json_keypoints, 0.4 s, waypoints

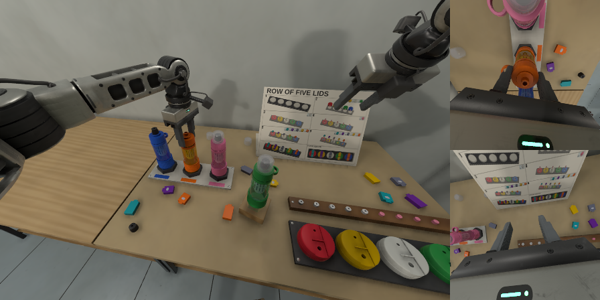R 458 -363 1112, 49 -8 -87, -17 -99 0, 55. L 551 82 970, 0 0 -100, -87 49 0, 49. Base. Head -5 40. Camera 124 -8 1268, 76 -7 -64, -9 -100 0
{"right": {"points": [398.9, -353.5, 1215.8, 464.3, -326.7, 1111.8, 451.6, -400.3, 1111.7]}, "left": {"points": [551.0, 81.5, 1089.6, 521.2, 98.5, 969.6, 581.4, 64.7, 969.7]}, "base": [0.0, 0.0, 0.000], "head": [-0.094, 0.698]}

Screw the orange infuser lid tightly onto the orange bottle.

{"right": {"points": [399.2, -353.5, 1215.6, 464.6, -326.8, 1111.6, 451.9, -400.3, 1111.5]}, "left": {"points": [551.1, 81.7, 1087.6, 547.8, 110.9, 967.6, 554.9, 52.3, 967.7]}}
